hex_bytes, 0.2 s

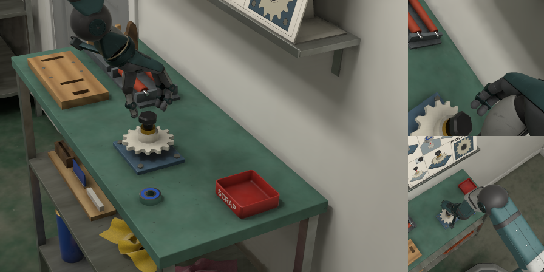R -93 674 1230, 8 99 -12, 79 1 62, 49, tips 15 15 125, 21 79 125, 4 78 126. Camera 789, 2 52 86, 100 -3 0

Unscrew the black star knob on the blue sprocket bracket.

7EB8017D97E08E29687E9800800800800800800800800800
